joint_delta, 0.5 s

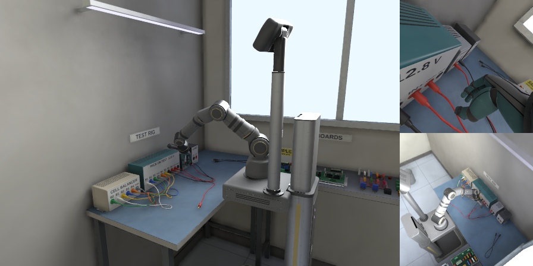R joints -23 42 -21 92 -25 50 116, 536 -37 83, 10 7 -99, 1 -100 -7, 20, tips 13 23 104, 18 56 105, 4 55 105. Torso joints 577. Base. Camera -326 1210 625, 50 -84 -22, -86 -51 -2

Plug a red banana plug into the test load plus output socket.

R444474484525487574588499t500500500i500499500m500500500
